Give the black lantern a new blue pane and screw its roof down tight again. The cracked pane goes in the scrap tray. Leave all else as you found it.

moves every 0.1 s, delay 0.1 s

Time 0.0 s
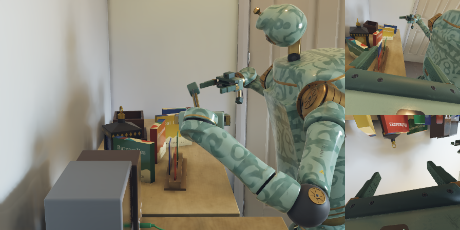C513 R533580714421511440561504421110e632607714 L518574561511514598599498489110e568604483

hold
R501496500 L501496500e501495499
R502489500e499494501 L502489500e503485497
R502481500500500501500e499489502 L502480500500500501500e504475497
R502475500e499483504 L502474500e503470498
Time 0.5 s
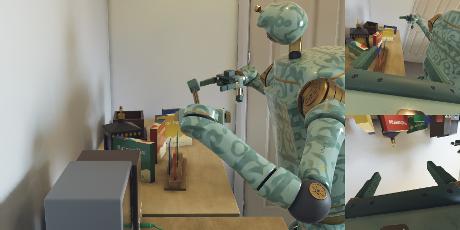C513 R533577714421511440561504421110e632606715 L518571561511514598599498489110e569601482

R501473500e499480506 L501472500e502469499
R500476500e500480505 L500476500e503472500
R499478500e500480504 L499479500e503473500
R500483500e501482503 L499483500e504475501
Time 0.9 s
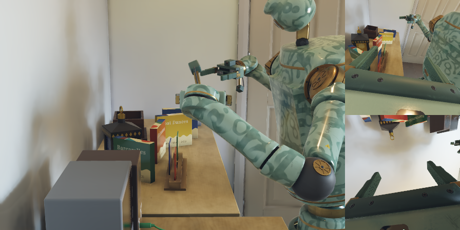C513 R534565714421511440561505421110e632596717 L518559561511514598599499489110e570586482

R499491500500500499500e502486500 L499491500e505481500
L499499500500500499500
hold
hold
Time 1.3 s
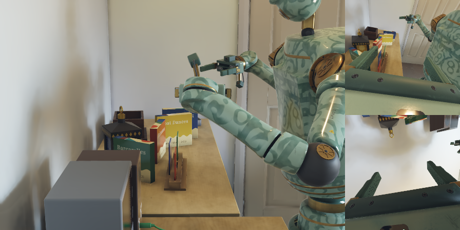C513 R533563714421511440561504421110e632592717 L518557561512513598599498489110e571581482

hold
hold
B501496500
B505486502
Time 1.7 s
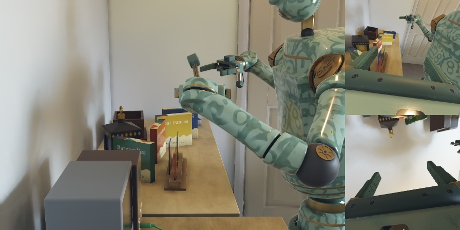C513 R533562714421511440561504421110e632592717 L518557561512513598599498489110e571581482

B511473504
B516460505
B520451505
B522446506
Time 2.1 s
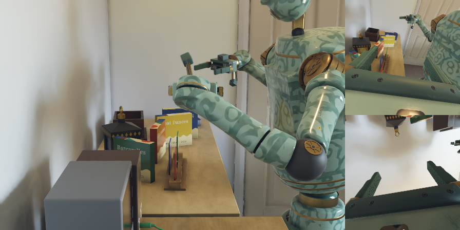C513 R526562725422512439562504421110e627592727 L513557573510513599599498490110e568581492

B522445507
B521447507
B518453506
B514463504
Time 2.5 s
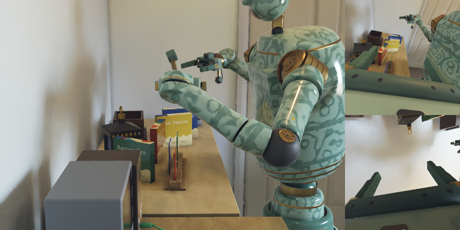C513 R512563749423511437563504423110e611592755 L502557596508514599600498492110e558581518

B509476503
B504490501
hold
hold
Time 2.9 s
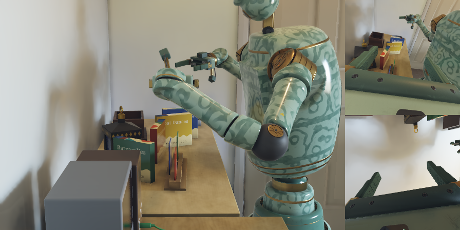C513 R509563754423511437564504423110e607592761 L499557601508514599600498492110e555581524

hold
hold
hold
hold
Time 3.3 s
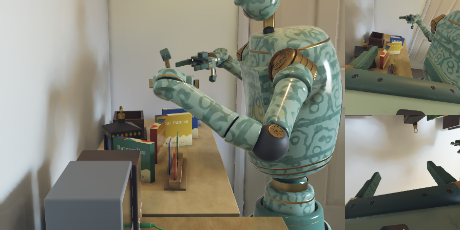C513 R509563754423511437564504423110e608592761 L499557601508513599600498492110e556581523

L495505508496498497460
L488510517490496494460
L486513520483493490460
L486515518477490486471
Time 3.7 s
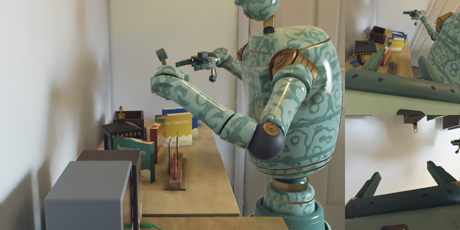C513 R509563754423511437564504423110e608592761 L496560605505523597600492496070e553580524

L487515516475486485500
L486514515474483486500
L486514514475480487500
L486513513476479488500
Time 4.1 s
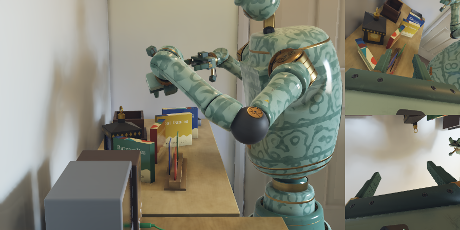C513 R509562754423511437564504423110e608592761 L490566612495556583594474523051e543570525

L486513513477477490500
L486512512478475493500
L486511512478474495500
L486510512480473497500
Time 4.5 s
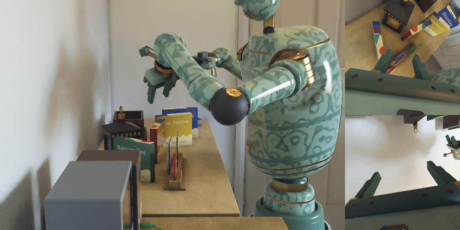C513 R509563754423511437564504423110e608592761 L484572618480581555575477561051e531560531

L484511513481472499500
L485510514483474501500
L486509515488480502500
L488508514493488502500
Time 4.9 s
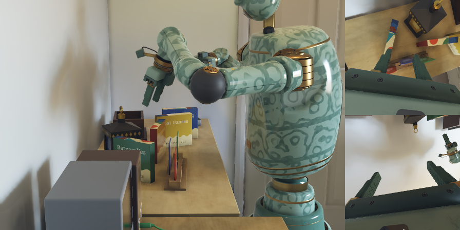C513 R509563754423511437564504423110e608592761 L477578625466592519544497590051e517547548

L493505508497495501500
hold
hold
hold
L501500501500500500500
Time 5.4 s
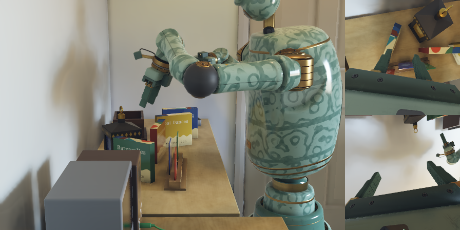C513 R509562754423511437564504423110e608592761 L475579627464592515540500592051e515546551

R499499500499500500500
R496498499497500500500
R491495498495500500500
R486492496492500501500
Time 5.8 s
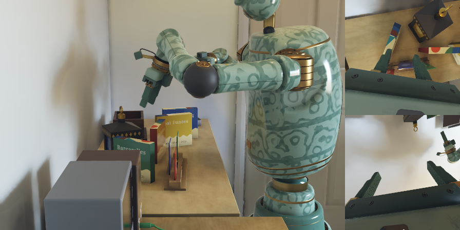C513 R508562753423510437564502423110e607593761 L475579627464592515539500592051e515546552

R481490495489500501500
R477487494487500500500
R473483493484499500500
R469480491481499499500
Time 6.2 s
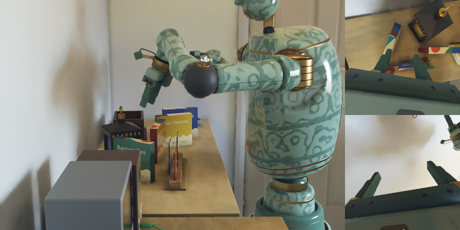C513 R499557751424498436564489424110e600595763 L475579627464592515539500592051e515546552

R466476489479498499500e465507505
R464472488478497498500e461506505
R462470486476496496500e459502505
R463471481476494494500e458500504
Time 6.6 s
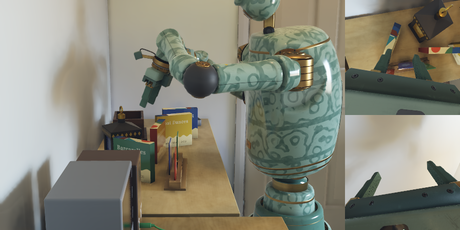C513 R483547746426480436567465434110e585597765 L475579627464592515539500592051e515546552

R466479472477490490500e458500501
R469492460479484485500e457501497
R473504448484479480500e457502492
R478511437488476477500e456501489
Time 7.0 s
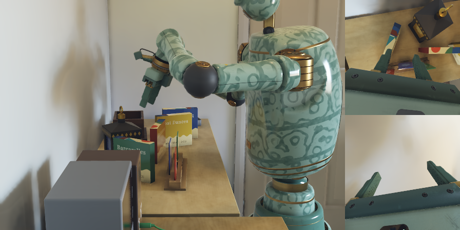C513 R469540732434471431567436463110e567597766 L475579627464592515539500592051e515546552

R483514429492475474500e456498487
R488515425496475472500e455495487
R494514425500476471500e455490487
R499516424504477470500e454485486
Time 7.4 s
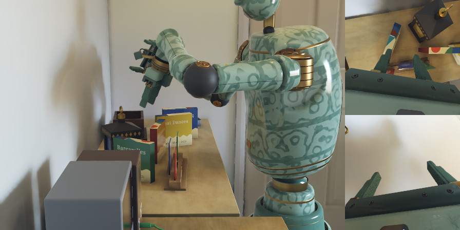C513 R461546702454485413545411492110e548596761 L475579627464592515539500592051e515546552

R504518426509479469500e455481485
R507520431513483468500e456477484
R510523436518487468500e458472484
R511525444522492469500
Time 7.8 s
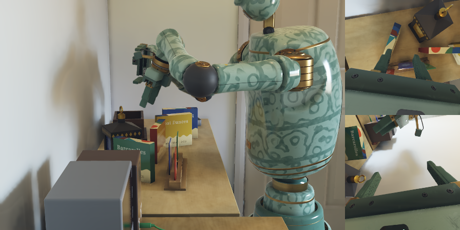C513 R462554672479512403504401487110e529589754 L475579627464592515539500592051e515546552

R511527454525497471500
R509528465527502474500e469463485
R506528475528507477500e472460486
R502526486528512481500e477460488
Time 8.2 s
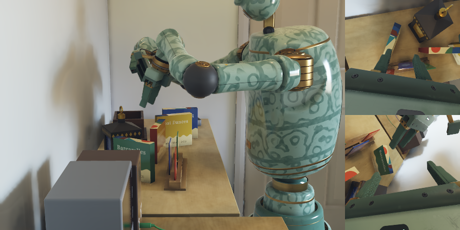C513 R466567653495556417461422450110e511571746 L475579627464592515539500592051e515546552

R498524495527515485500e481461488
R494521503526518488500e485461489
R491517510524521492500e488462490
R488513515522522495500e491464491
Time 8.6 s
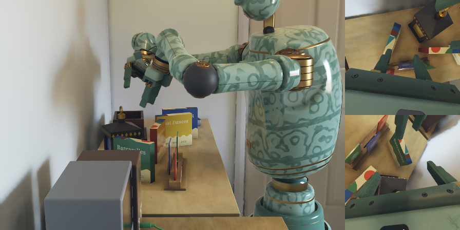C513 R463576653489583445434453441110e505555742 L475579627464592515539500592051e515546552

R487509518520521498500e493467491
R486504520518521500500e496470493
R487501520515520501500e498473494
R489499519512517502500e499477495
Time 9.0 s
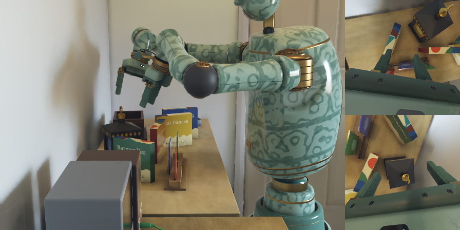C513 R458579660479593471419467452110e503545739 L475579627464592515539500592051e515546552

R490498517510515503500e500481496
R491497515507512503500e500486497
R494497511505509502500e501489499
R497498507503505501500
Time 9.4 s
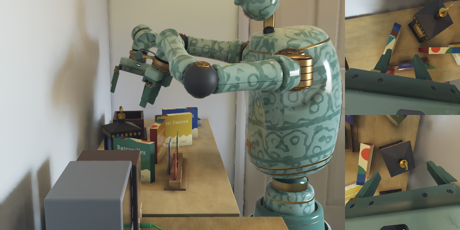C513 R454578667472595487411469466110e503537738 L475579627464592515540500592051e515546552

hold
R500499500501501500500
R501500500
hold
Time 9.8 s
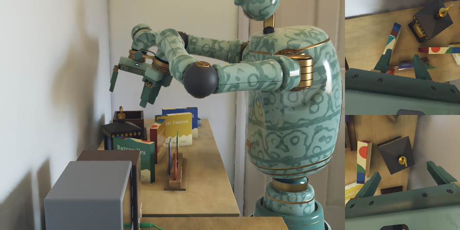C513 R453577669471595491410469469110e503535737 L475579627464592515540500592051e515546552

hold
hold
R501499500
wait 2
R494506498500505495460
R488514497500511490460
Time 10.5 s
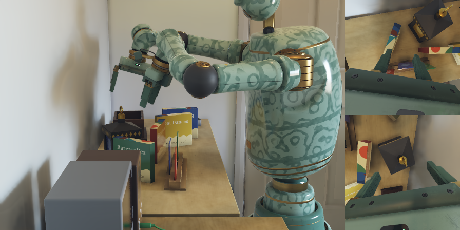C513 R452578668473596492409472471108e502535736 L475579627464592515540500592051e515546552

R486520497501517486460
R488523498502520483474
R493526499503519484500
R498527499503515488500
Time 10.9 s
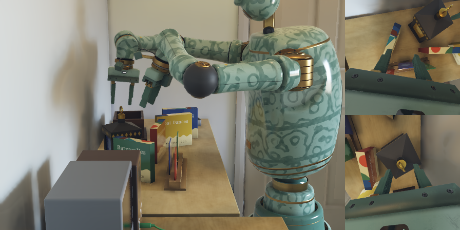C513 R448587668492600497401492493051e499537726 L475579627464592515539500592051e515546552

R501523500501508494500
R501518501500503498500 L501499500
R501509500
hold
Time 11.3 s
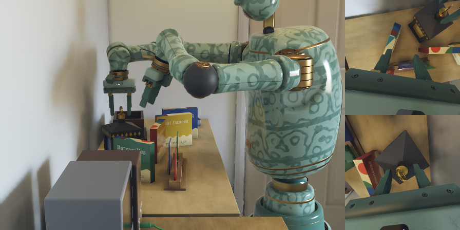C513 R447596668501600500400501504051e497542720 L475579627464592515540500592051e515546552

hold
hold
R501501501500500501487
R501502502500500501460
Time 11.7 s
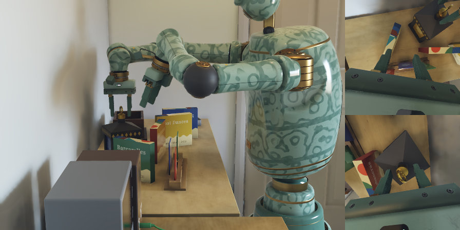C513 R448596668500600500400500504051e497543720 L475579627464592515540500592051e515546552

R501501501500500500460
hold
hold
R500500501501499500500
R500501501501495500500
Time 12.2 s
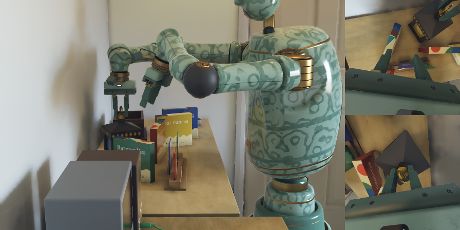C513 R448597668500600500400500504026e497543721 L475579627464592515539500592051e515546552

R500501501500490500500
R500503501500485500500
R500505501500482500500
R500505501500480501500
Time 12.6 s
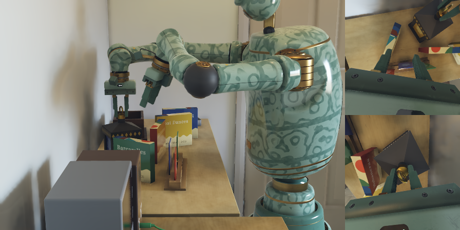C513 R448597668500600500400500491026e497543721 L475579627464592515539500592051e515546552

R500505501500481501500
R500505501500488501500
hold
R500505501500499501500
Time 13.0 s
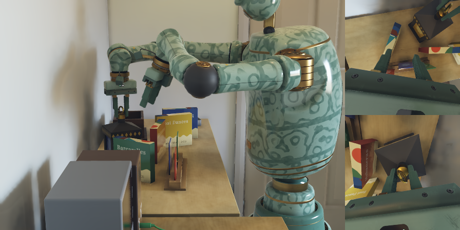C513 R448597668500600500405500467026e497542721 L475579627464592515539500592051e515546552

hold
R500505501500495501500
R500504501500475501500
R500503501500453501500
